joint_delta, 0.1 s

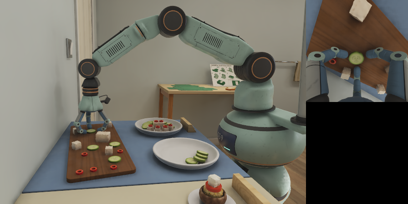R joints 5 53 67 1 53 -112, 622 -58 15, 1 0 -100, -28 96 0, 48, tips 0 -32 133, 28 16 133, -28 16 133. Torso joints 291. Base. Camera 525 780 309, -17 -96 -20, -98 17 3

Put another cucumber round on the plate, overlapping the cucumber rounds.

R500505499500495500501t500500500i500500500m500500500
